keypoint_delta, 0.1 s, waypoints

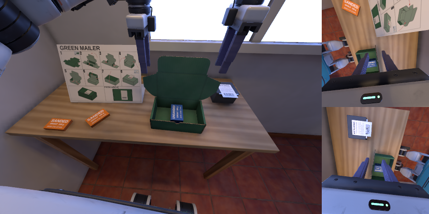R 224 187 384, 0 100 0, -11 0 -99, 49. L -62 207 419, 0 100 0, 12 0 99, 50. Base. Head 8 47. Camera 1245, 0 73 68, 100 0 0

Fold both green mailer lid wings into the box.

R500500500499500500500500500 L499500500502500500503500500 B500500500 E499498
